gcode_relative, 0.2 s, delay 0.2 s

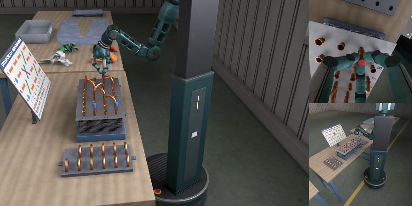R 218 393 181, 0 -1 -100, -70 -72 1, 10, tips 0 -11 152, 13 8 151, -12 7 152. Base. Camera -1284 1243 869, 68 -57 -46, -62 -78 3

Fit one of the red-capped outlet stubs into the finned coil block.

G91 G1 X0.1 Y0.1 Z-0.7 A0.0 B0.0 C0.0 S11.6
M100 (thumb) 0.0 -10.2 4.7
M100 (index) 13.5 8.2 7.3
M100 (middle) -14.2 6.1 7.1
